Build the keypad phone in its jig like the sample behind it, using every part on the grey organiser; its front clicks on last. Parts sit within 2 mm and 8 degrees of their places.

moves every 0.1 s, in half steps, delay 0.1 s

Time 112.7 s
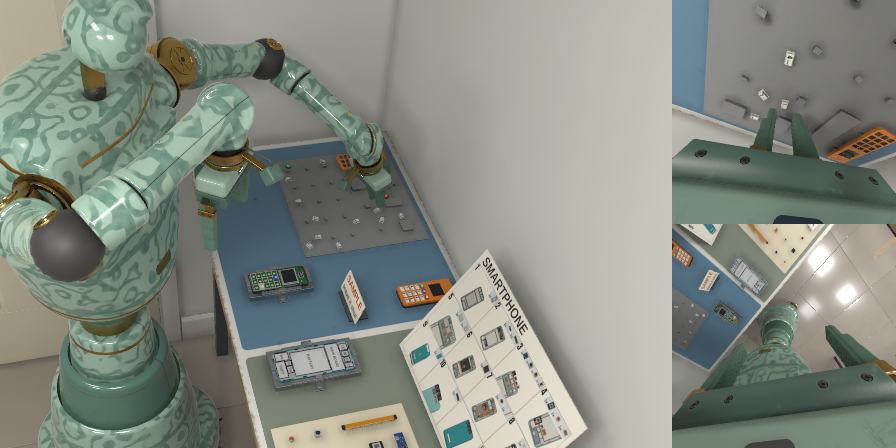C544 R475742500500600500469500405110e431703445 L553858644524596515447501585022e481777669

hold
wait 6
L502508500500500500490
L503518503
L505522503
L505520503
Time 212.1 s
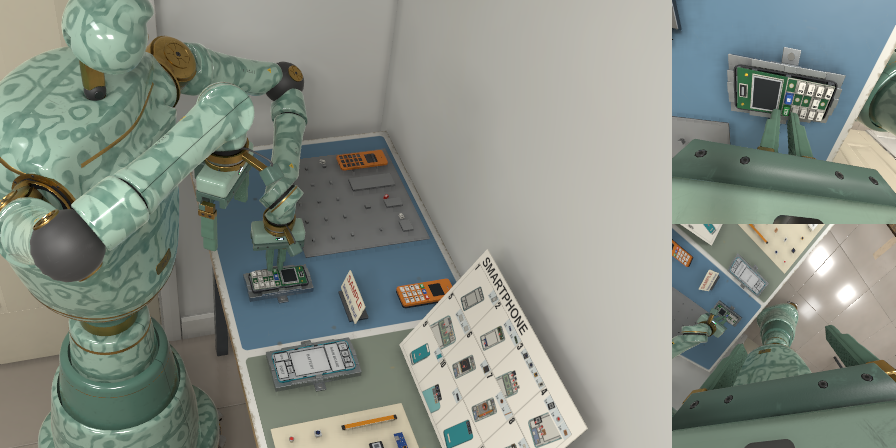C544 R475742500500600500469500405110e431703445 L493860586495600501403495478012e493781654

L500484500500498500500
L509476506502488500500
L519472517504476501500
L534478530506456501500
L548488540507436504510
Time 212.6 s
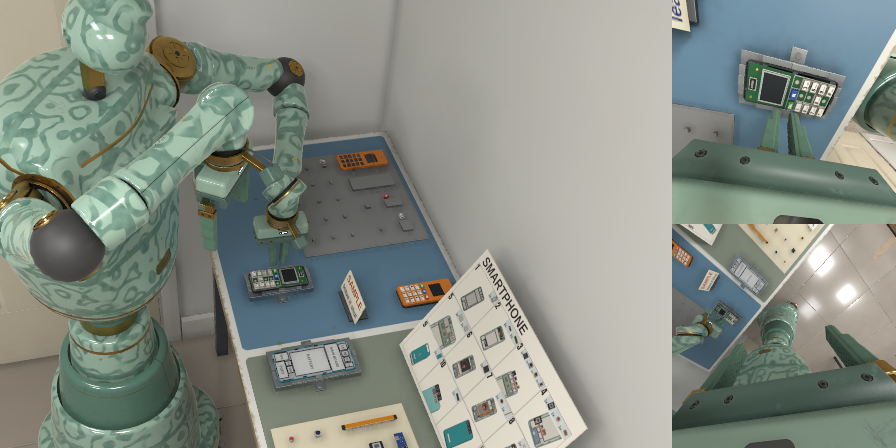C544 R475742500500600500469500405110e431703445 L497854590494600503409496459012e493777657

L560496551509418506500
L569498559509406506500
L570498561508402508500
L570500559508400510500
L571500557506402512500
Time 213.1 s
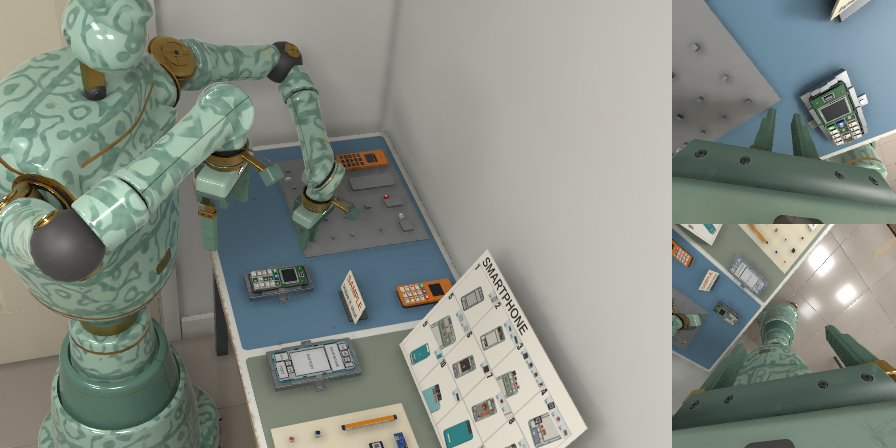C544 R475742500500600500469500405110e431703444 L513853604484599502466496406022e491772662

L571498557502402511500e500482508
L571498555500402510500
L573498556498402510500
L573498556496404509500
L576498554494404509500
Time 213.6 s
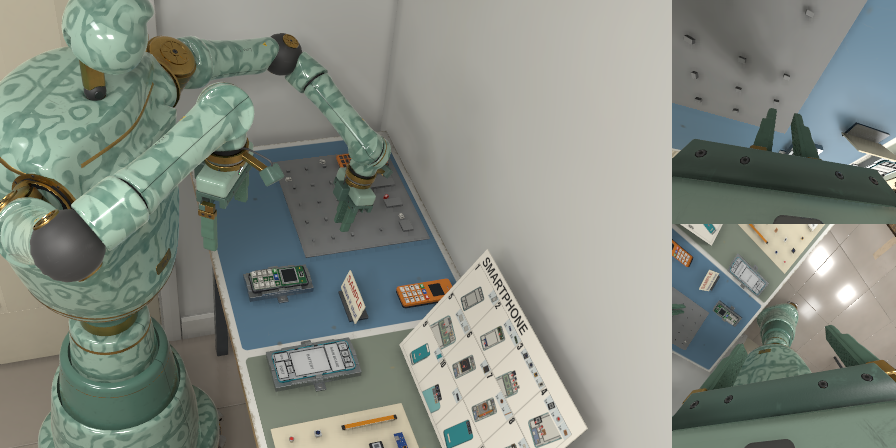C544 R475742500500600500469500405110e431703444 L536853620479596481565499424022e491769663

L578500555492402506500
L580500555491402504500
L580498555489404502500
L578500553488408499500
L567510546490422500500
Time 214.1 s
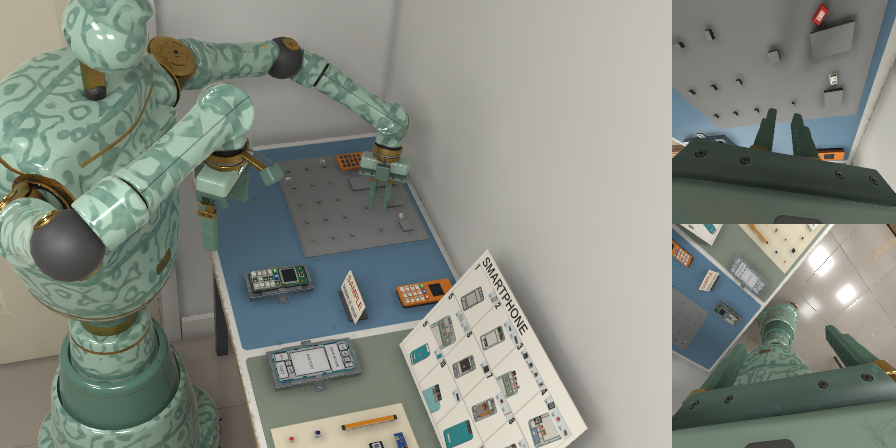C544 R475742500500600500469500405110e431703444 L558853636502592461600501507022e491772661

L551520536492440498500
L532520522497462497500
L518514512498478498500
L509510506500490498500
L504508501500496498500
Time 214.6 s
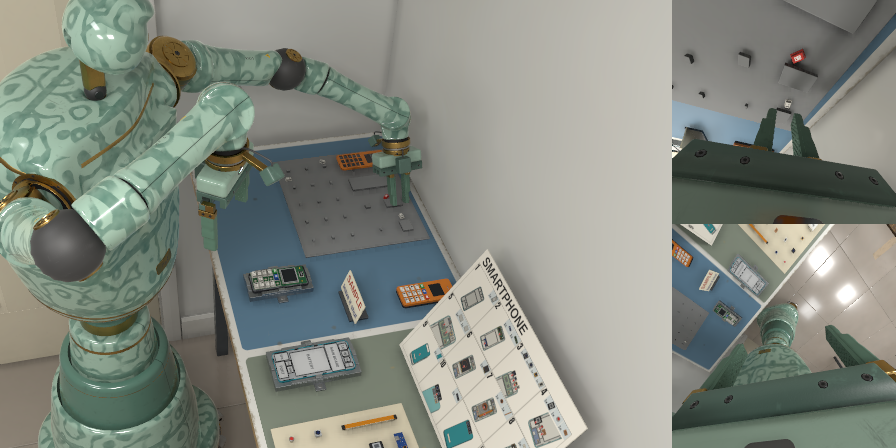C544 R475742500500600500469500405110e431703445 L567857642517590460591501541022e493776657

hold
hold
hold
hold
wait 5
L501508496500498500490
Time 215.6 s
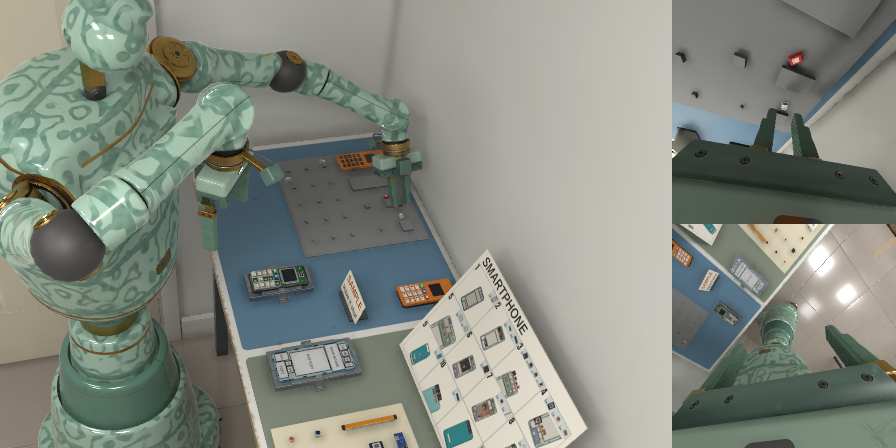C544 R475742500500600500469500405110e431703445 L567858642517590460591501541022e493776657

L502516492
L504520491500498500500
L504518493
L502514492
L501510494
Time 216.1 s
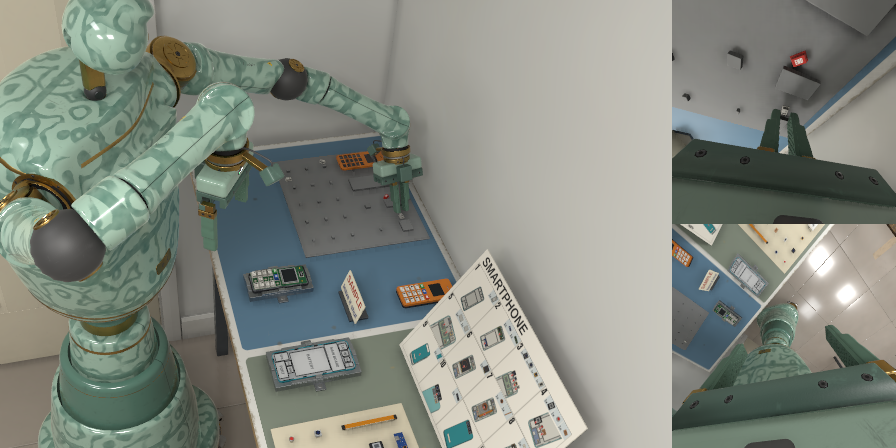C544 R475742500500600500469500405110e431703445 L568862640518590460590501543012e495780652

L502508498
L500504500
L498502498
hold
hold
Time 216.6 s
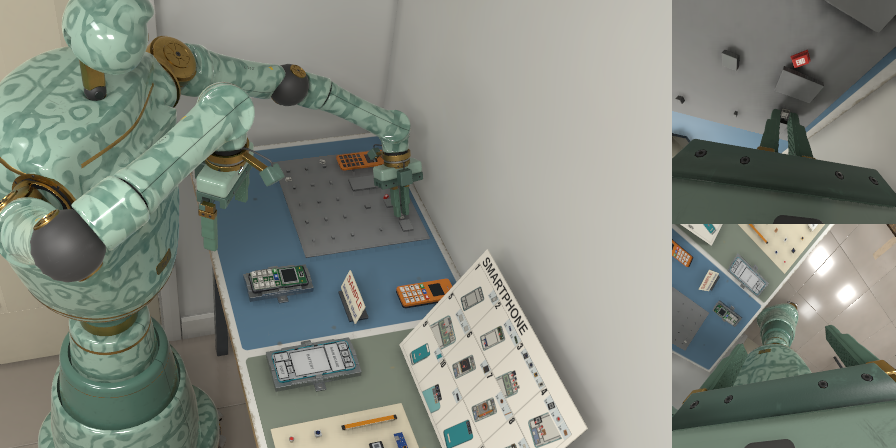C544 R475742500500600500469500405110e431703445 L568864639518590460590501543012e495781651

L500498500500498500495
hold
hold
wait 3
L500492500
L498486500500502500500
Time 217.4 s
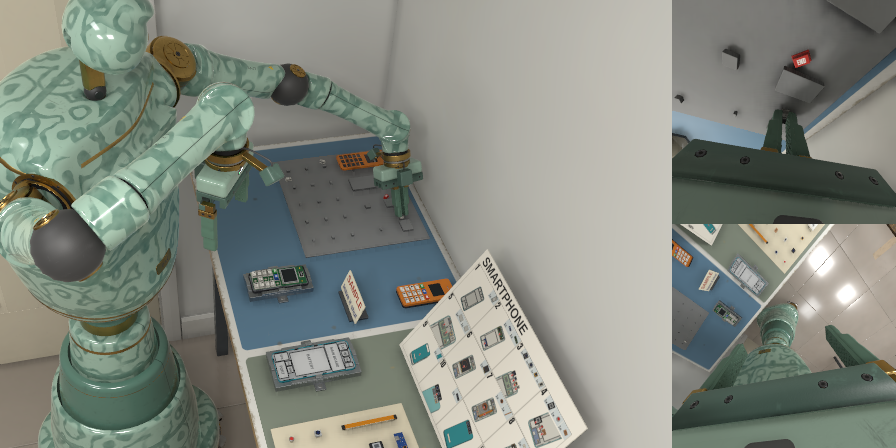C544 R475742500500600500469500405110e431703445 L569863639518590460590501544007e495780652

L489478493502512500500
L477470482502526498500e492468533
L460462468505546497500e491464539
L444460456504564499500
L431470445507582497500
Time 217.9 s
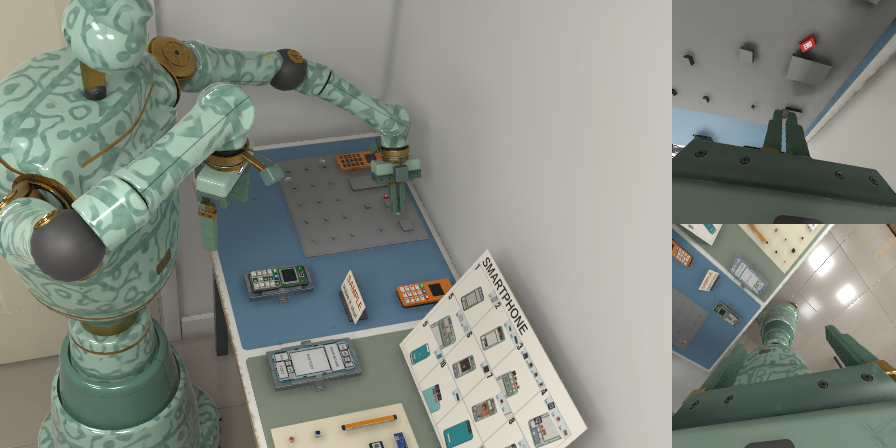C544 R475742500500600500469500405110e431703444 L560855632506591460599498511007e492773660

L420484438507596495500
L416494436506602493500
L418498436504602493500
L418500436501602494500
L418500438499602494500e509500490
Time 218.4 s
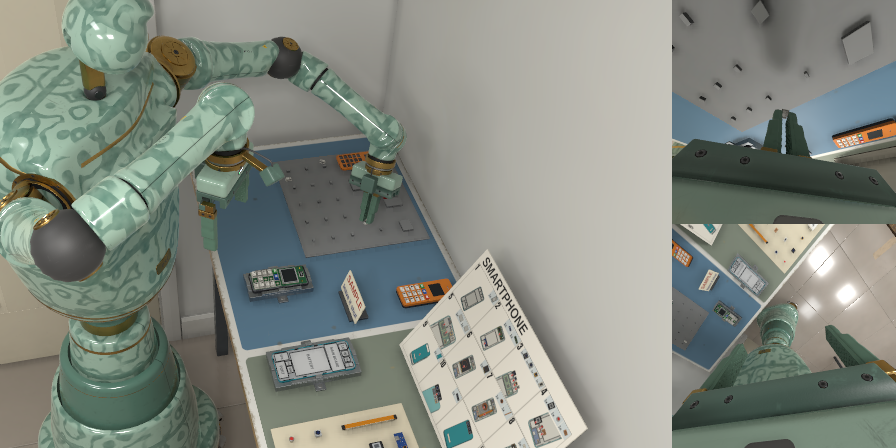C544 R475742500500600500469500405110e431703445 L540853617482594470574493433007e491771662

L418500438498602491500
L422500437495602493500
L422500437495602495500
L424500437495600495500
L424500437493600496500
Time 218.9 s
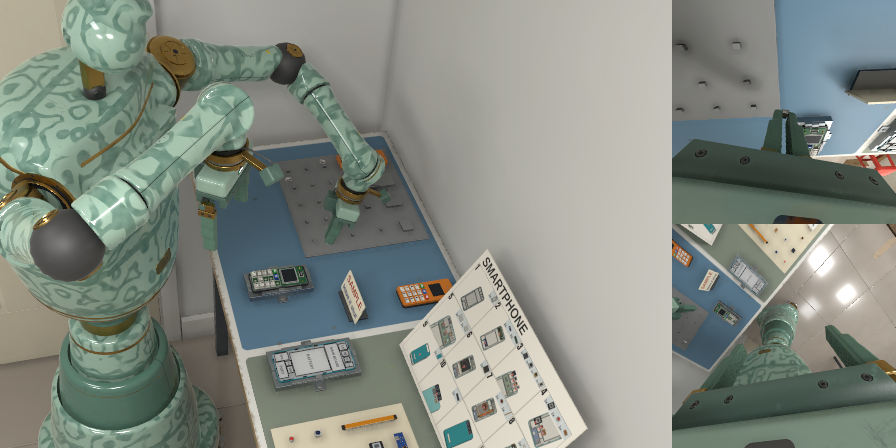C544 R475742500500600500469500405110e431703444 L518853600471595492485487402007e494774657

L426498438490600498500
L428498438490598500500
L430500441492594500500
L440500449493578503500
L455500463495560503500
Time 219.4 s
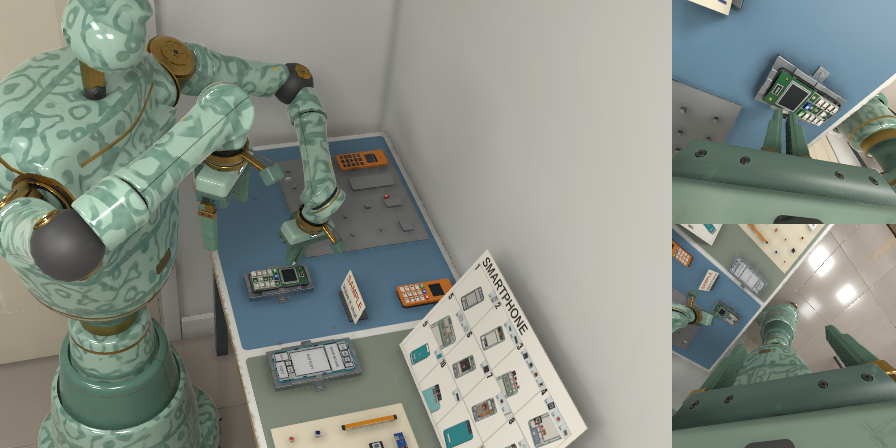C544 R475742500500600500469500405110e431703445 L498853583475596511412482456007e499780644

L470504477495540503500
L485506486498522502500
L491506494500510500500
L497504497500504500500
hold
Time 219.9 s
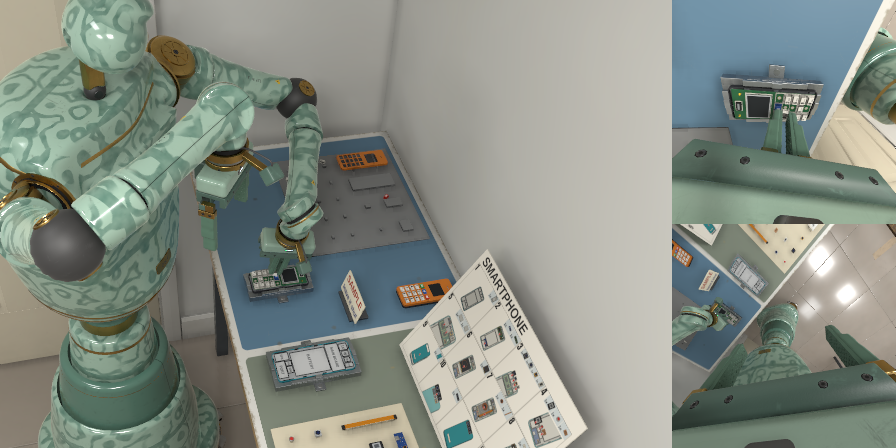C544 R475742500500600500469500405110e431703444 L493855579477596515404480483007e500782640

L498500500
hold
hold
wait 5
L491502502
L481504504
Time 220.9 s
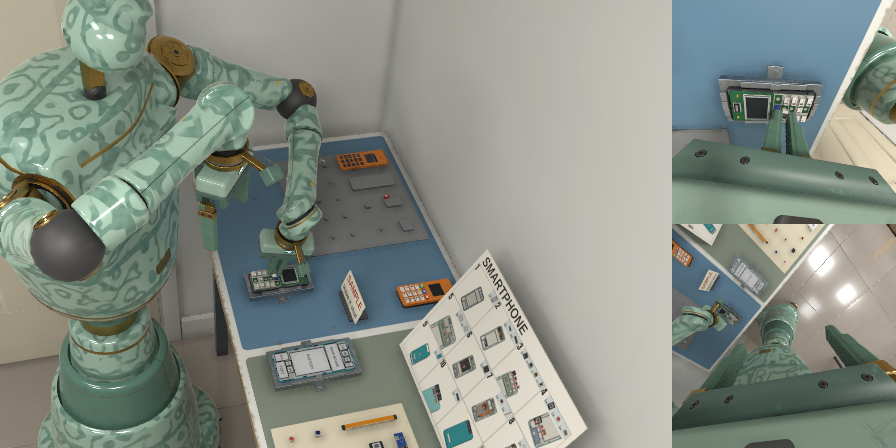C544 R475742500500600500469500405110e431703444 L492855579477596515404480482007e500783640

L479506503
L485508503
L491506502
L496504501
L498506502
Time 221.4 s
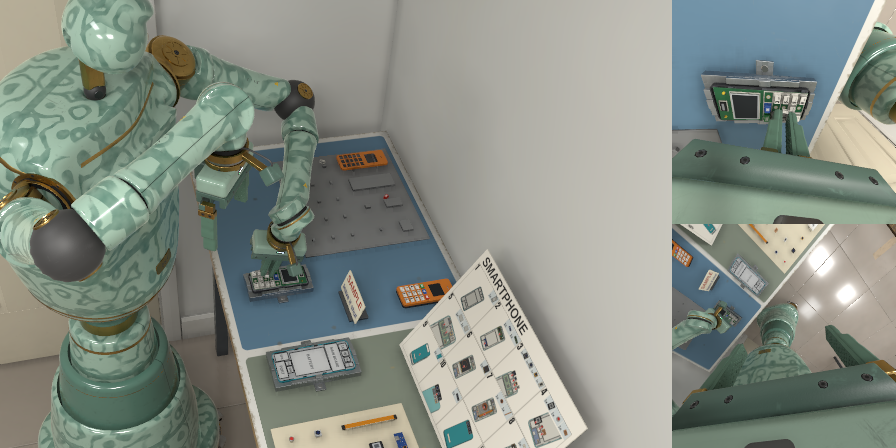C544 R475742500500600500469500405110e431703444 L488857579477596515404480482007e499784640

L498508502
L498508500
L500506500
hold
L500502500
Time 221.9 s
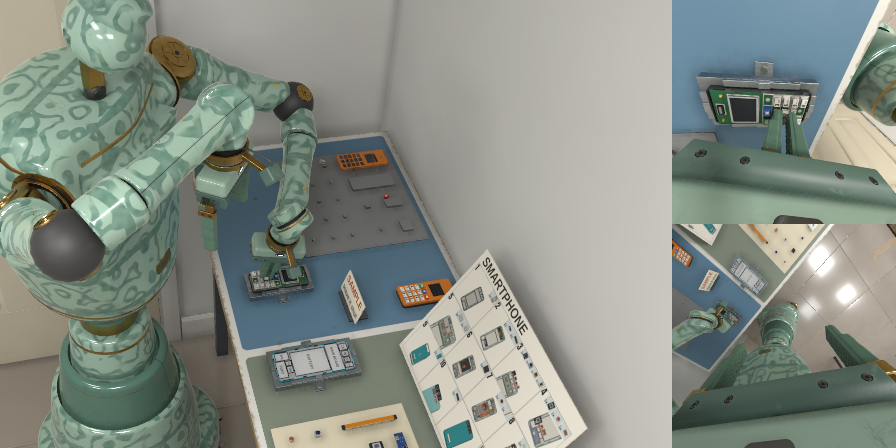C544 R475742500500600500469500405110e431703444 L488859579477596515404480482007e498785640

hold
L500500500
L502498500501498496500
L502498500502496490500
L500500500504496484500
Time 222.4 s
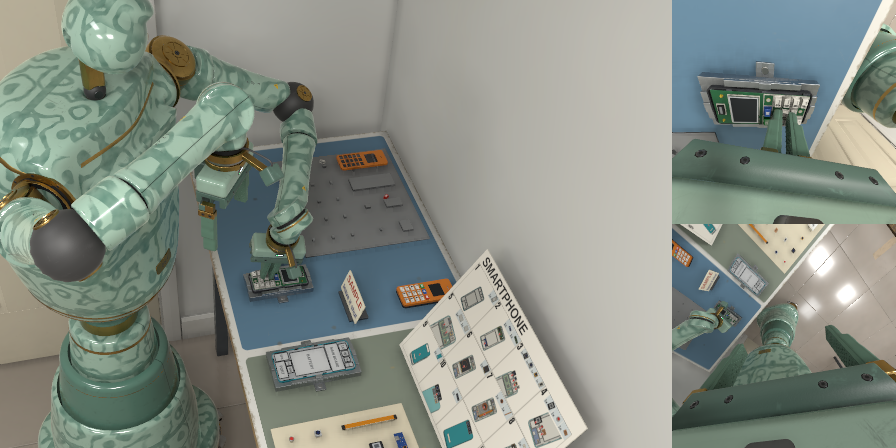C544 R475742500500600500469500405110e431703444 L489859579480597516403483481007e498785640

L498500500504496481500
L498500502504496484500
L497500503502498490500
hold
hold
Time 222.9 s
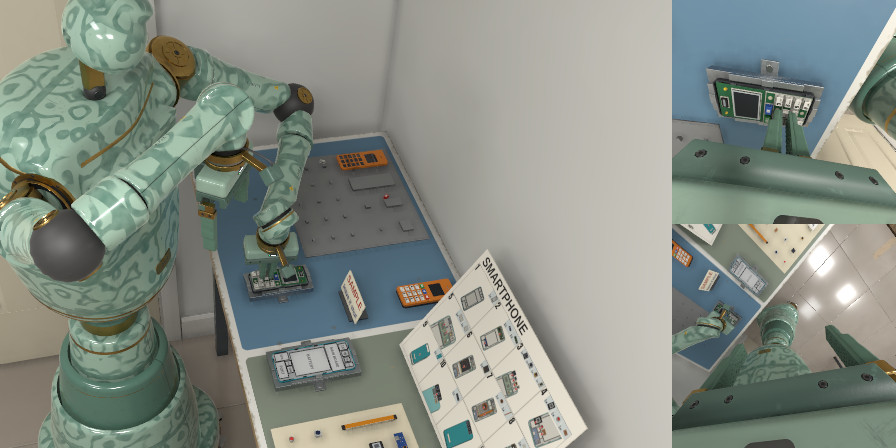C544 R475742500500600500469500405110e431703444 L488859580491598518403495478007e499785639

hold
L500500500500500500505
hold
hold
hold
hold
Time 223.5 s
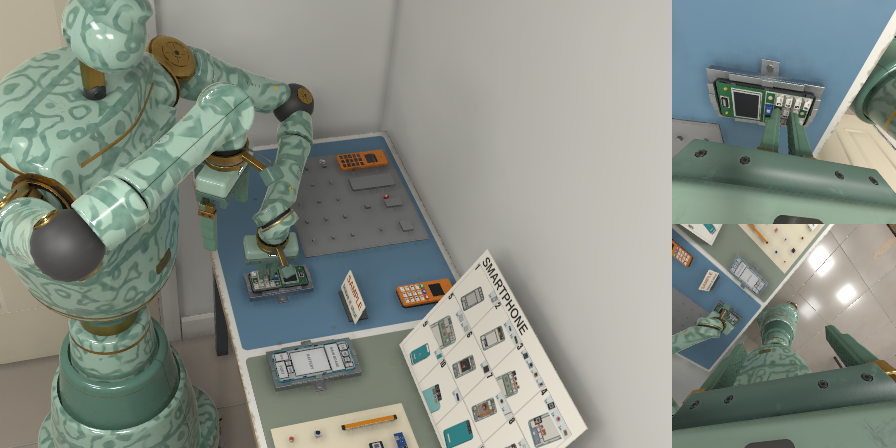C544 R475742500500600500469500405110e431703444 L488859580491598518403495478012e499785639

hold
L500492500
L499484504
L503476515500496500500
L509472531502492500500
L518480557506484501500
